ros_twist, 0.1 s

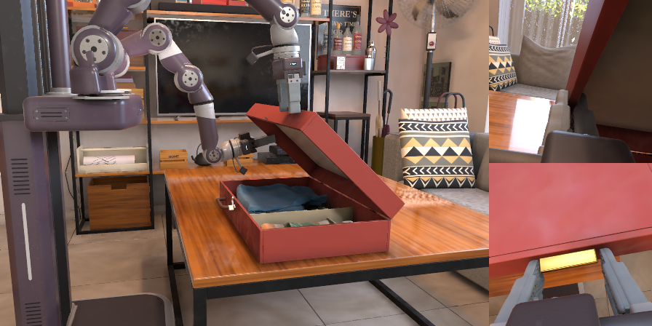R 526 -216 370, 9 -1 -100, 0 -100 1, 64. L 603 205 237, 97 1 22, 1 -100 0, 8. Base. Camera 178 -1238 423, 22 96 -18, 98 -22 0

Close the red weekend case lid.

right_twist: {linear: {x: 0.001, y: 0.005, z: 0.000}, angular: {x: 0.00, y: 0.01, z: 0.08}}
right_gripper: {position: 0.056}
left_twist: {linear: {x: 0.000, y: 0.000, z: 0.000}, angular: {x: 0.00, y: 0.00, z: 0.00}}
left_gripper: {position: 0.000}
cmd_vel: {linear: {x: 0.000, y: 0.000}, angular: {z: 0.00}}
